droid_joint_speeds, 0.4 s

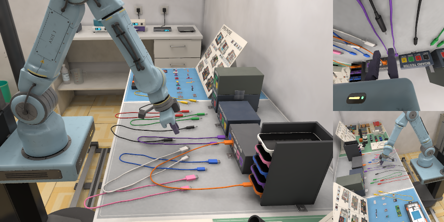R joints 3 24 0 129 11 2 -13, 525 -23 59, 42 -2 -91, 3 100 0, 18. Torso joints 488. Base. Camera 461 -761 532, 4 87 -48, 100 -4 0

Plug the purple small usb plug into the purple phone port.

[-0.05, 0.34, -0.12, -0.72, -0.15, 0.48, -0.09, 0.75, 0.000, 0.000, 0.000, 0.000]
